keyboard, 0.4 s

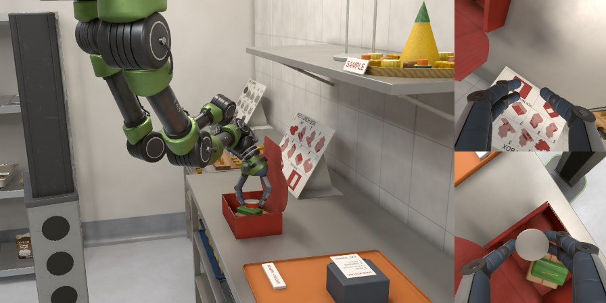R 68 602 1554, -7 97 -24, -95 1 31, 41, tips 0 -28 145, 12 29 147, -12 31 146. L 51 541 1888, 53 85 10, -60 29 74, 30, tips 0 24 145, 12 -23 147, -12 -23 146. Base. Camera 1571, -1 27 96, 100 3 0

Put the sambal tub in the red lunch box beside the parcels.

R> f1 w1 x15 L> x1
